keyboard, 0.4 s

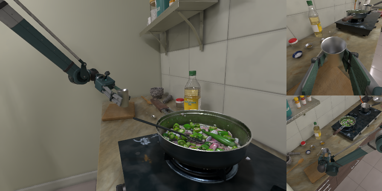R -140 213 828, 71 49 -50, -61 7 -79, 63. Camera 345, -2 24 97, 100 8 0

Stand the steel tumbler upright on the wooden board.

> a23 f43 w49 x7
